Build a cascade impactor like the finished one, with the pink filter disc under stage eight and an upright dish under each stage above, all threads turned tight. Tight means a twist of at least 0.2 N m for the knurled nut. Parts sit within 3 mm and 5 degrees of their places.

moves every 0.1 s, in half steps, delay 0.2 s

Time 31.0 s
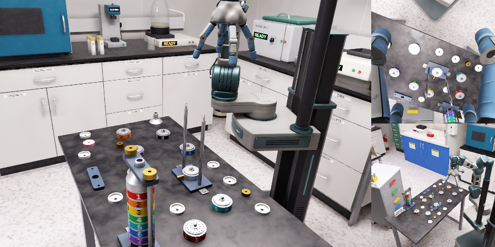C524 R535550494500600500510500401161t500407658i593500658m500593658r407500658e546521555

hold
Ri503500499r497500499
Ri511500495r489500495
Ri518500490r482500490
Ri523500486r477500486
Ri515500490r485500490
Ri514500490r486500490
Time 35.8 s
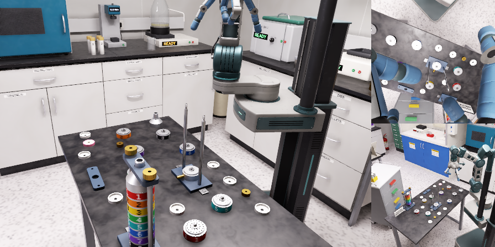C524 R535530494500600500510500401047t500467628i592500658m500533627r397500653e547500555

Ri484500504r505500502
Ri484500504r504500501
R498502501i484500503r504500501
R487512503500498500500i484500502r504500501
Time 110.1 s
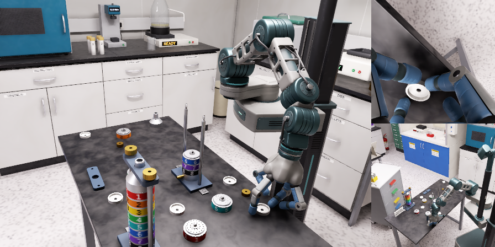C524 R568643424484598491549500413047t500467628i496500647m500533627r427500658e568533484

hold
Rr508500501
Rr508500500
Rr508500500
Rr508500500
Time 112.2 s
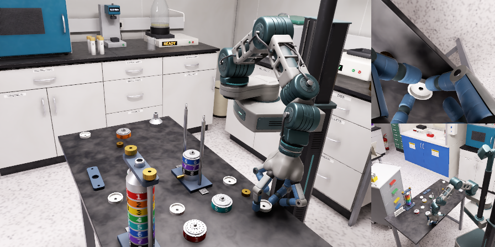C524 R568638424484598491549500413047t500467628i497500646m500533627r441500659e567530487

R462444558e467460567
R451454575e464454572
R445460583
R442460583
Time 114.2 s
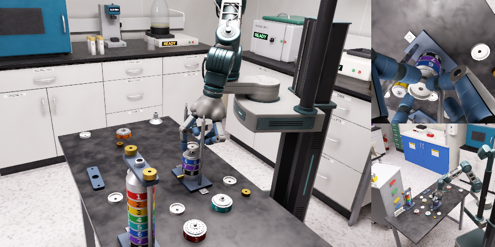C524 R517613459484598491549500413047t500467628i497500646m500533627r441500659e541510524

R500516500498500504500
R502514499
R500512500
R500510500
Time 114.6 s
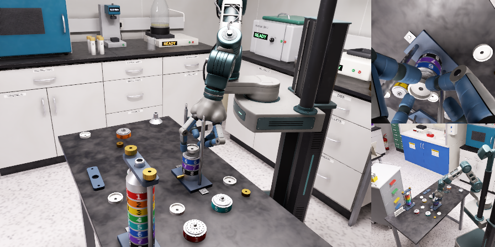C524 R517616459482598490549500413047t500467628i497500646m500533627r441500659e541511523

R500508500
R500506500
hold
hold
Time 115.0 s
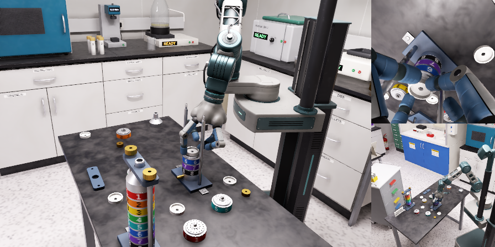C524 R517618459482598490549500413047t500467628i497500646m500533627r441500659e541512522

Ri505500504r492500500
Ri506500504
Ri506500504
Ri504500503r492500499
Ri500500501r493500499
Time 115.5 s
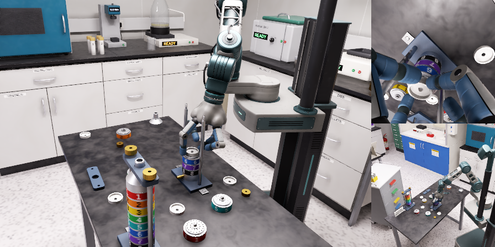C524 R517618459482598490549500413047t500467628i501500649m500533627r435500659e541512522

Rr494500499
Ri499500501r496500500
Rr497500500
Rr497500500
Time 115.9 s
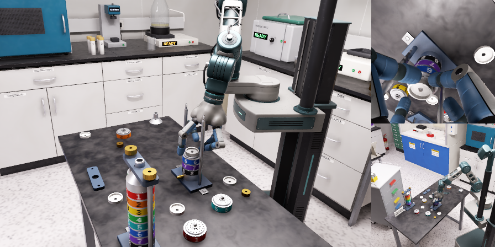C524 R517618459482598490549500413047t500467628i502500651m500533627r428500658e541512522

Ri501500502r497500500
hold
Ri502500502r498500500
Ri504500503r498500500
Ri506500503r498500500
Ri507500504r498500500
Rr498500500
Rr498500500
Rr498500500
Rr498500500
Rr498500500
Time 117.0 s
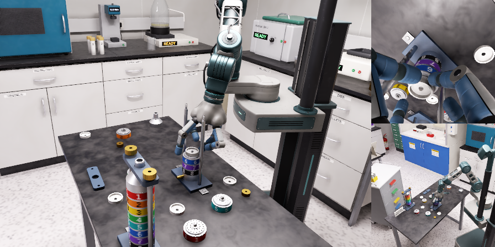C524 R517618459482598490549500413047t500467628i502500653m500533627r419500658e541512522

Rr498500500
Rr498500500
Rr498500500
Rr498500500
Rr498500500
Rr497500500
hold
Rr497500500
R503492503i507500504
R507478505i508500504
R517474511i502500501
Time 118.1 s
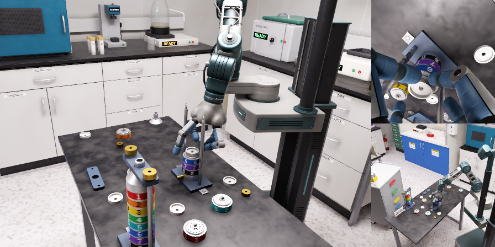C524 R517617459482598490549500413047t500467628i506500655m500533627r413500658e541511523

R535482520i497500498
R558490519i495500497
R578494512502504499500
R586500493502506496500
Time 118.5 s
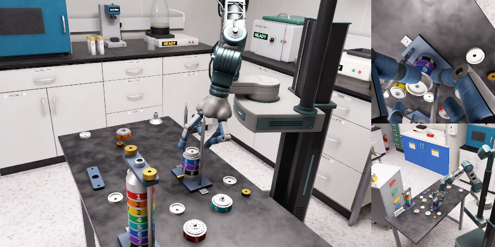C524 R525613462482598490549500413047t500467628i506500655m500533627r413500658e544508527

R579504473503508495500
R561506451503508495500i499500500
R544506434503510495500
R523508418503510495500e509534430
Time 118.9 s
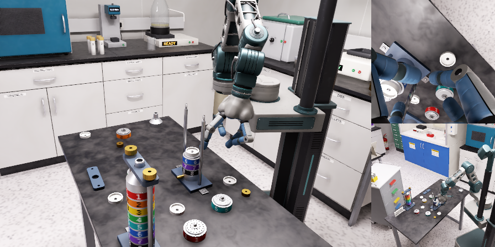C524 R541614457484598492544500410047t500467628i504500653m500533627r413500658e550509522

R505508407503510495500
R492508407500510494500
R488506411499510496500
R486504428499508496500
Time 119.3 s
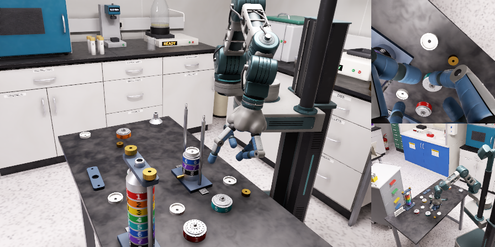C524 R543615439488599496537501407047t500467628i504500654m500533627r413500658e551517505

R487504448
R491502471499502498500
hold
hold
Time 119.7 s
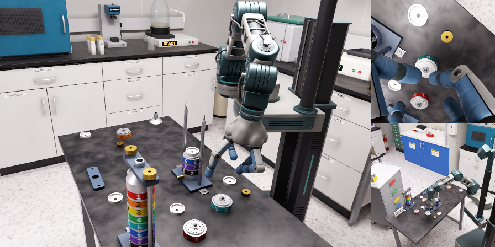C524 R541616427490599497533500406047t500467628i504500654m500533627r413500658e551522495

hold
R500500500
R500506500
R500524500
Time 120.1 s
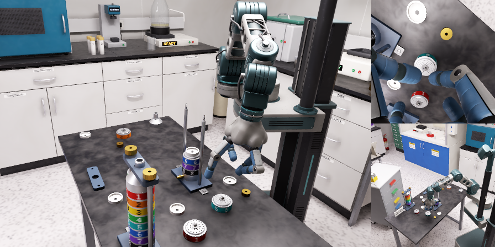C524 R541616427490599496533500406047t500467628i504500654m500533627r413500658e550522495

R500546500
R500562500
R500570500
R500566500
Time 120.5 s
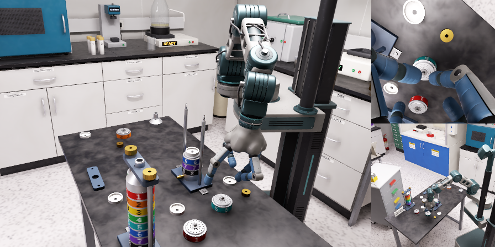C524 R541625426490599497533500406047t500467628i504500654m500533627r413500658e550526492

R500556500
R500546500
R500536500
R500526500
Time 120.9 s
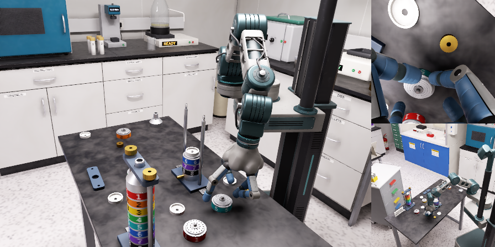C524 R541637426490599497533500406047t500467628i504500654m500533627r413500658e550532488

R500516500
hold
Ri502500501
Ri503500502
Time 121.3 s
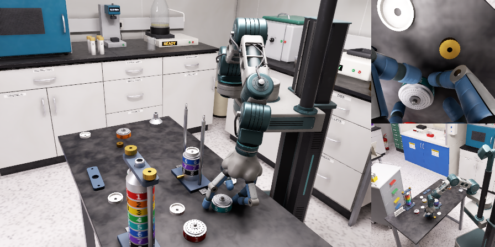C524 R541641426490599496533500406047t500467628i502500652m500533627r413500658e550533486

Ri505500503
Ri503500502r504500500
Ri496500496r507500501
Ri495500495
Ri493500494r507500501
Ri496500497r506500501
Ri499500499r506500500
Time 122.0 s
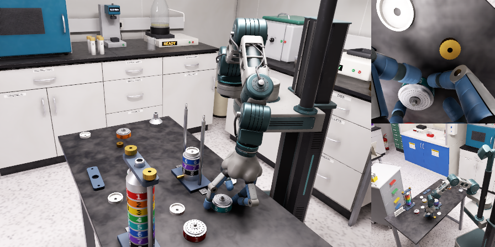C524 R541642426490599496533500406047t500467628i499500649m500533627r419500659e550534486

Ri501500501r505500500
Ri502500502r506500500
Ri502500502r507500500
Rr508500500
